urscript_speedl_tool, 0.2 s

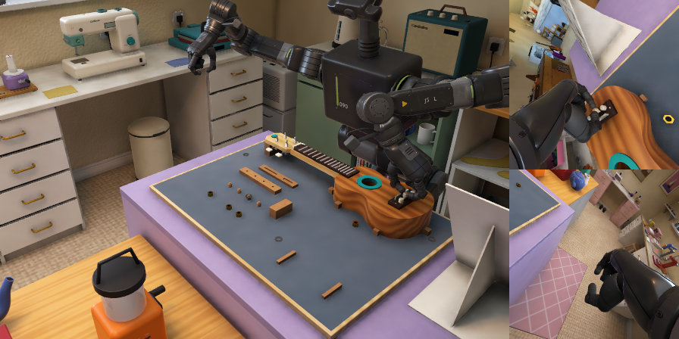R -177 507 1490, 0 100 0, -76 0 -65, 10, tips 18 29 107, 18 65 107, 6 44 74, -10 40 66, -22 39 59. L 347 593 880, 16 97 18, -64 -4 76, 1, tips 17 -35 106, 19 -56 108, 7 -45 65, -10 -42 57, -22 -41 52. Base. Camera 686, 0 51 86, 100 1 0

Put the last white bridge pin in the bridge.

speedl(in_tool([0.000, 0.000, 0.000, 0.00, 0.00, 0.00]), a=5) # right
rq_move(227) # right
set_thumb([0.000, 0.000, 0.000]) # right
set_index([0.000, 0.000, 0.000]) # right
set_middle([0.000, 0.000, 0.000]) # right
set_ring([0.000, 0.000, 0.000]) # right
set_little([0.000, 0.000, 0.000]) # right
speedl(in_tool([-0.001, -0.001, 0.011, 0.00, 0.00, 0.00]), a=5) # left
rq_move(255) # left
set_thumb([0.000, 0.000, 0.000]) # left
set_index([0.000, 0.000, 0.000]) # left
set_middle([0.000, 0.000, 0.000]) # left
set_ring([0.000, 0.000, 0.000]) # left
set_little([0.000, 0.000, 0.000]) # left
set_base([0.000, 0.000, 0.00])
